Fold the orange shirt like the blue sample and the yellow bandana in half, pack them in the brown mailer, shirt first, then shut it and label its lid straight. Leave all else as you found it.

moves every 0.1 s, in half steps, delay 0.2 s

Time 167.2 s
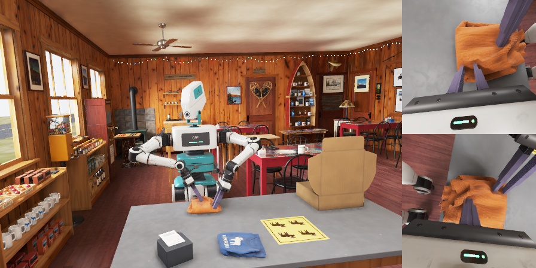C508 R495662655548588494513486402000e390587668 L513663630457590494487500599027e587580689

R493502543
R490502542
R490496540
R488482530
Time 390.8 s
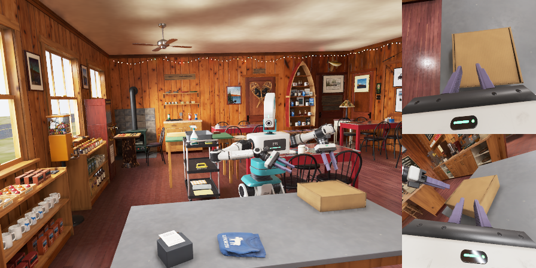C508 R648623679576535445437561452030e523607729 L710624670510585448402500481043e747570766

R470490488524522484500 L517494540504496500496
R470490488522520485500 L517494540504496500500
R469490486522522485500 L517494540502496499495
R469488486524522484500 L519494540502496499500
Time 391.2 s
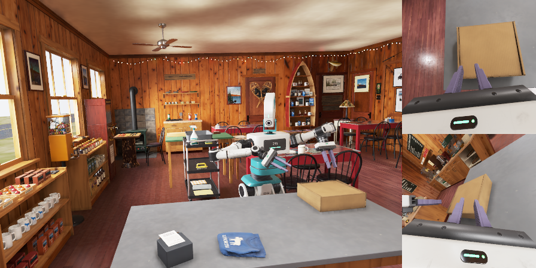C508 R641621676571536439440576475030e520606732 L714622679511586450402500478035e752568772

R470490488524522484500 L519494540503496501500
R469490486524522484500 L517494540503496501500
R469490486523522483500 L517494540504496500500
R469490486521522483500 L517492540504496500500
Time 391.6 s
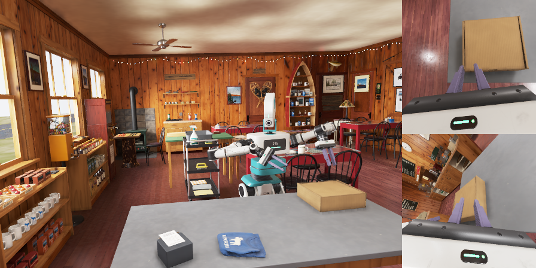C508 R634619673565539435448585499030e518605734 L718621688512587452403500475030e757568779

R470490488522520485500e491486510 L517494539
R472490489520518486500 L516496537502496499500
R476494492519516488500 L514496531
R483496494514514492500 L511496524503498501500
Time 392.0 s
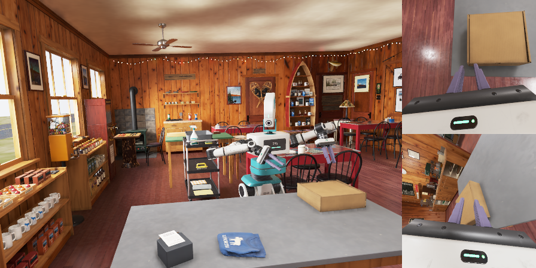C508 R627617671559543432461589523030e516603736 L722619697513588454404500473030e760569786

R489496493509510495500 L508498516
R495498498505504496500
L501500502502500499500
hold
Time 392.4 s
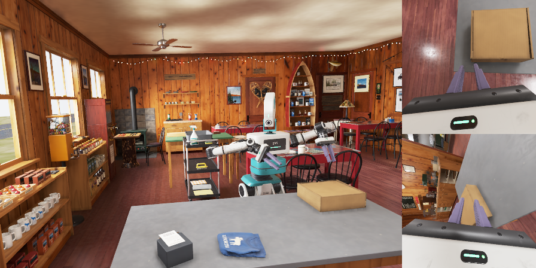C508 R623615669555547431470588536030e516602737 L725619703513588455404500471030e763569791

hold
R500500500
B500500496
B500500490
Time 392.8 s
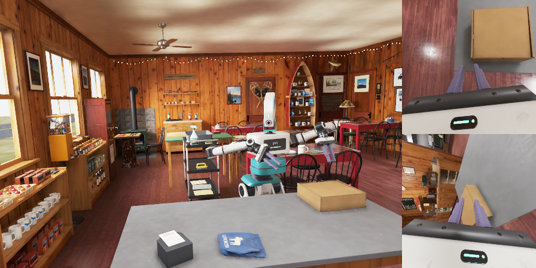C508 R623615669555547431471588537030e516602737 L725619703514589455404500471030e763569790

B501500483
B501500476
L497500499 B501500469
R498500501 B501500463
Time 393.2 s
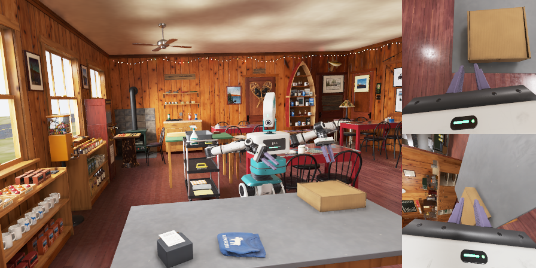C508 R617615669553547429472588538030e514602741 L721619699512588455403500475030e762569787

B502500457
B502500451
L499500498 B502500445
R498500501 B502500440
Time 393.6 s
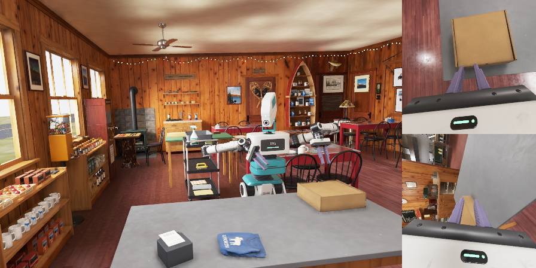C508 R600615672544547423477588541030e507602754 L706619689506589454401500487030e759569772

B502500435
B502500431
B503500428
L498500501 B503499425
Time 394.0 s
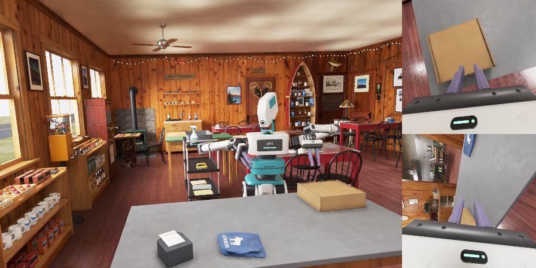C508 R575615680528547416485588545030e499602778 L682619676498589454400500506030e749569749

B503499422
R498500501 B503500420
B503500419
B502500418
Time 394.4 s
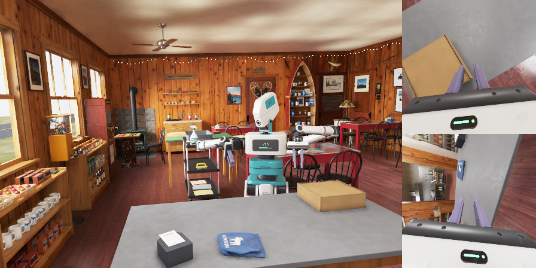C508 R546615696508547412496588547030e495602809 L649619668487589456404500529030e732569722

B502500417
B503500418
B503500419
B503500421
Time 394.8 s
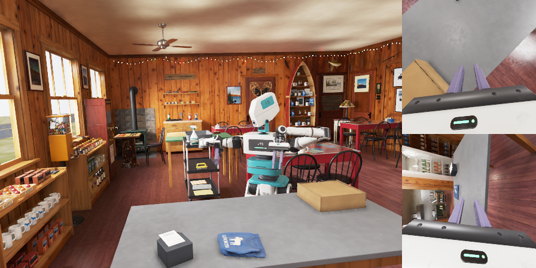C508 R520615722485547413508588546030e500601843 L613619667476589460415500552030e707569699

B503500423
B503499426
B502499430
B502500434
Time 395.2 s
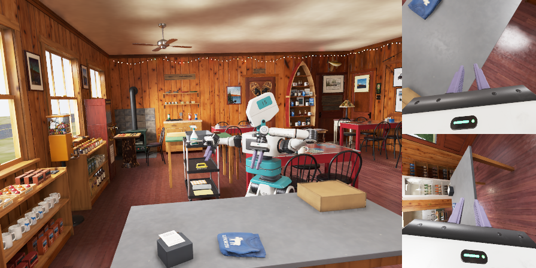C508 R502615750465547419519588543030e512601873 L579619675467589467430500571030e678569684

B502500437
L501500497 B502500442
B502500448
B502500454
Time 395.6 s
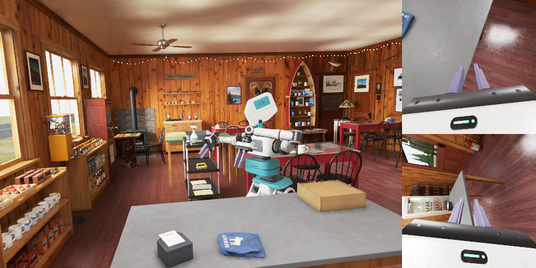C508 R493615777449547428527588538030e528601897 L553619688461589475446500584030e651569676

R501500497 B502500459
B501500466
L502500499 B501500472
B501500479
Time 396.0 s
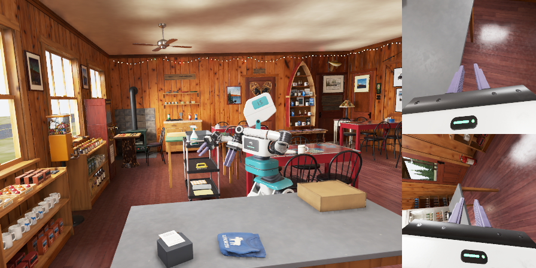C508 R490615796440547435532588534030e542602910 L537619700458589480458500591030e631569674

R499500498 B500500486
B500500493
L502500499 B503500498
R499500498 B511500501
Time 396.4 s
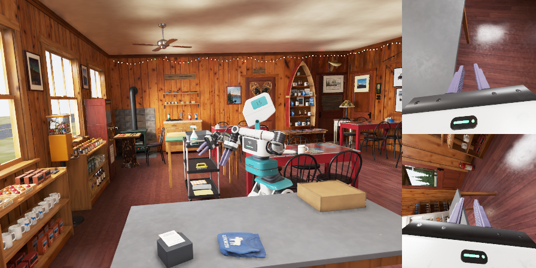C508 R490615804436547439534588532030e549602916 L532619705457589483463500593030e622569675

B523500501
B534500500
B544500499
B552500499
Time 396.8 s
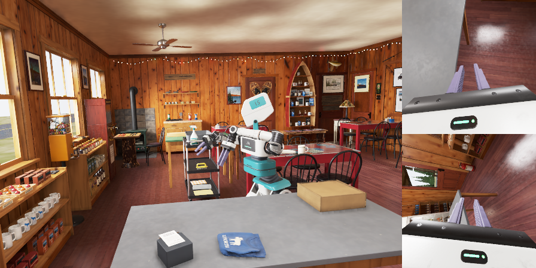C508 R484615801436547439534588532030e544602914 L526618703457588483463500593030e618569673

B558500499
B561500499
B564500500
B564500500
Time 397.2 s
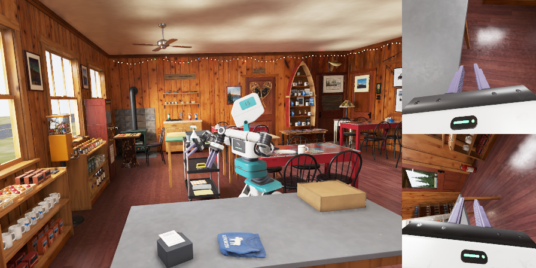C508 R461615793436547439534588532030e524602906 L503619694457588483464500593030e597569664

B562500499
B558500499
B553500500
B546500500
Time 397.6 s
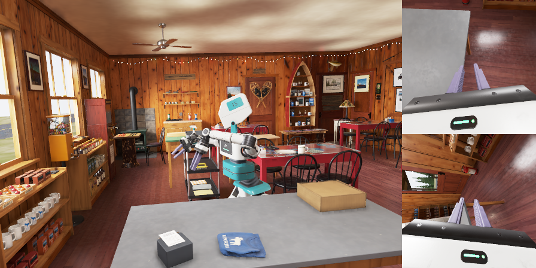C508 R435615782436547439535588532030e498602896 L477619684457589483464500593030e570569654

B537500500
B526500500
B515500500
hold
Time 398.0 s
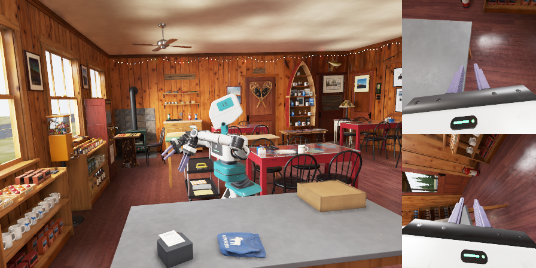C508 R417616775436547439535588532030e478602888 L459619677457589483464500593030e551569646

B501500504
B501500511
B503500519
B505500526
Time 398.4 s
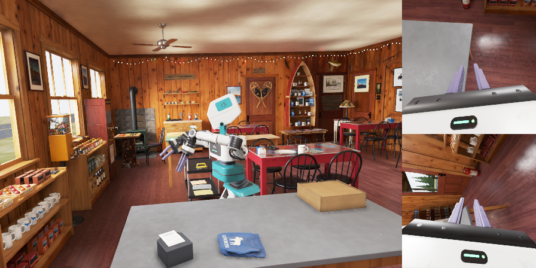C508 R415615773436547439534588532030e474602886 L458618675457588482463500593030e548569645

L501500497 B506500532
R499500498 B507500538
B508500545
B509500551
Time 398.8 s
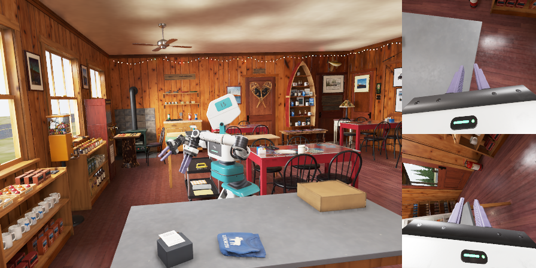C508 R414615760442547434531588535030e464602879 L465619666459588479455500589030e556569644

B510501556
L502500499 B511501561
R501500497 L502500499 B512501565
L500500500500498500500 B512501569
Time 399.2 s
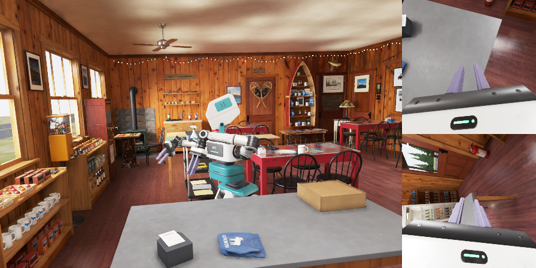C508 R414615735453547425525588540030e446602862 L480619650462588472441500581030e573569644

L500500500 B513501573
B513501576
B514501579
B514501581
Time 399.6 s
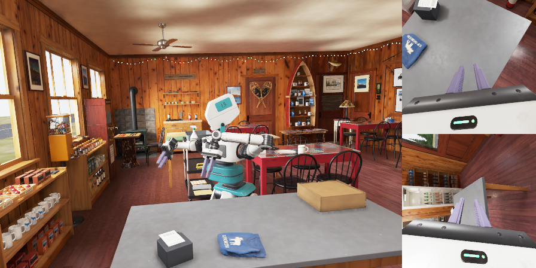C508 R421615702471547417516588544030e425602833 L504619634470588465424500566030e595569647

B514501582
B514501582
B514501582
B514501582
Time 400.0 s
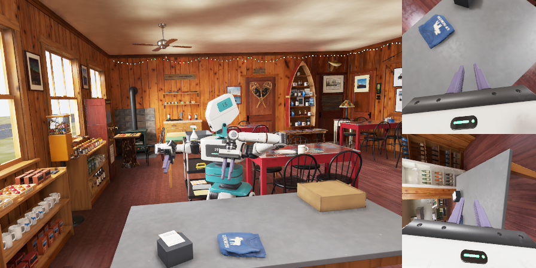C508 R438615668493547412504588547030e409602796 L535619622479588458411500545030e620569658

B514501581
B514501579
B514501576
B513501573
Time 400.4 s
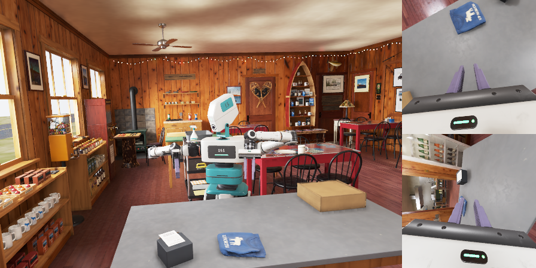C508 R463615638515547413492588547030e403602755 L569619619490588454402500521030e642569675

B512501570
B511500566
B511500562
B510501557
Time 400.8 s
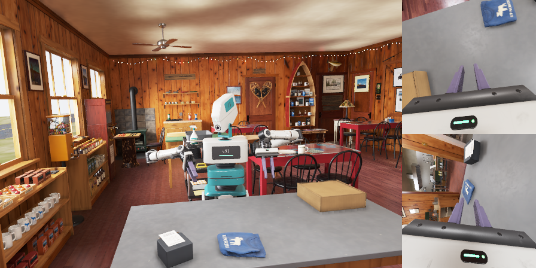C508 R491615618534547419482588544030e406602717 L598619623501588453400500499030e658569694

B509501551
L500500500 B508500545
R498500501 B507500539
B506500533
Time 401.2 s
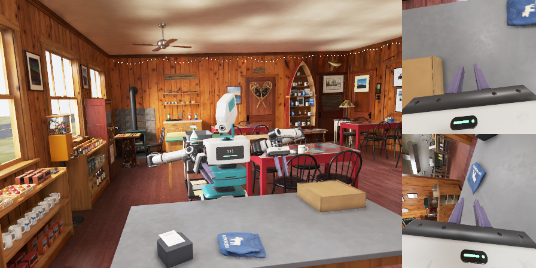C508 R515615607547547425475588540030e415602690 L620619630509588454402500482030e666569711

R498500501 L500500500 B504500526
B503500520
B502500513
R498500501 L497500499500502500500
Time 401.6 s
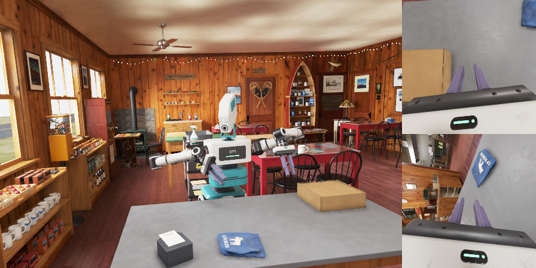C508 R528615603554547430471588537030e422602674 L631619635513588455404500472030e670569722

hold
hold
hold
hold
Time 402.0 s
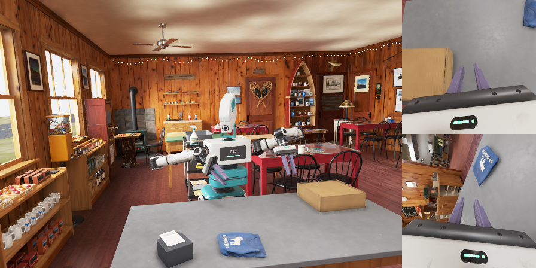C508 R530615603555547431471588537030e423602671 L632619636513588455404500472030e670569724

R489502493
R473504487
R459508477497502499500
R446510469497504499500
R435514463497504499500
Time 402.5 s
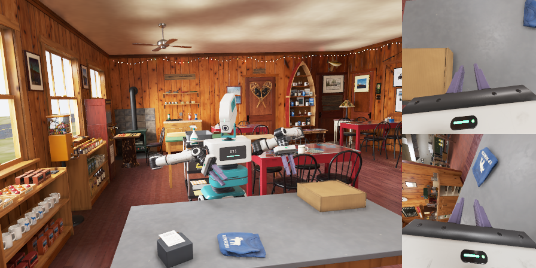C508 R527616601555547431471588537030e422601674 L632619636513588455404500472030e670569724

R426514457497504497500
R424516456
R422516457497504499500
R422514457497504497500
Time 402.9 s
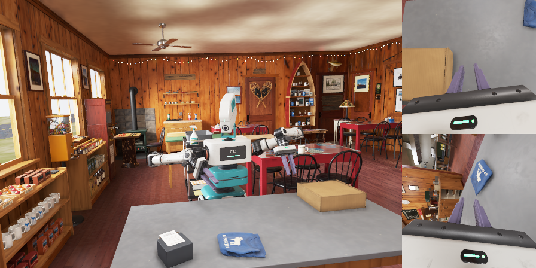C508 R513619593554545428473590536030e416599685 L632619636513588455404500472030e670569724

R424514456497504497500
R423514454497504499500
R424516456497504499500
R422516457496504500500
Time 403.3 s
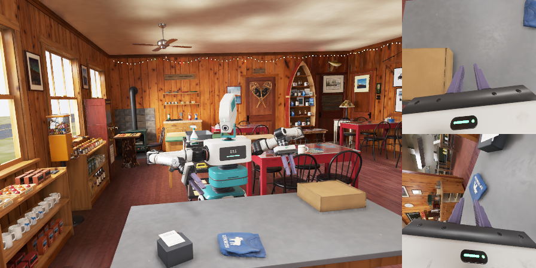C508 R496622584553542426476591534030e414597692 L632619636513588455404500472030e670569724

R422516457496504500500
R424514456497504499500
R424516456497504499500
R424514456497504499500
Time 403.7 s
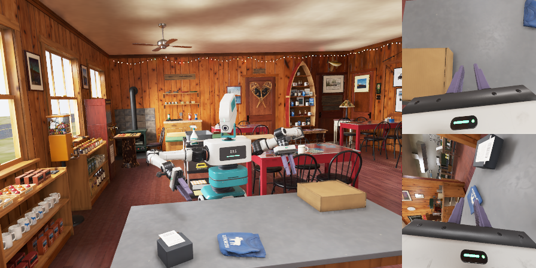C508 R479625574551540424478592533030e413596694 L632619636513588455404500472030e670569724

R422514457497504499500
R424514458495504498500
R426516457
R432514462497504499500
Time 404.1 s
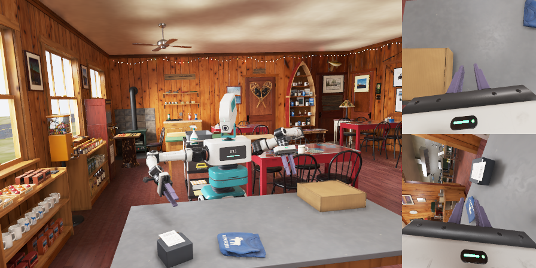C508 R462628564549538422480593532030e414598691 L632619636513588455404500472030e670569724

R440512467497504499500
R454510475
R469506482498502501500
R484502491
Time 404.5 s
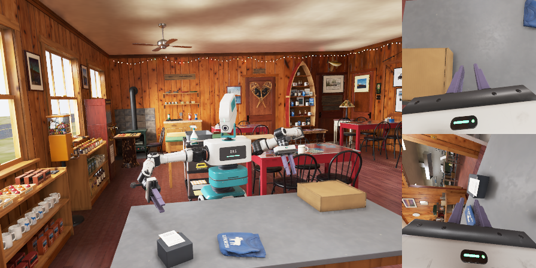C508 R446632556548535420482594530030e416601685 L632619636513588455404500472030e670569724

R497500499500502500500
hold
R500500500
hold
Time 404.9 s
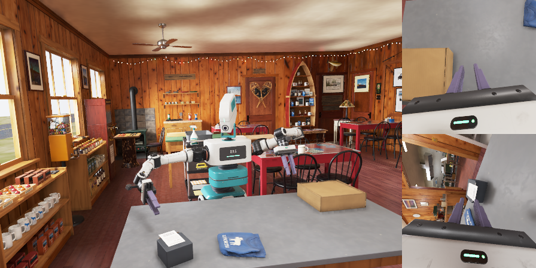C508 R442632554548534419483594529030e417602683 L632619636513588455404500472030e670569724

R504508494497500499500
R510516486494500496500
R513526478492500495500
R516532475490500495500
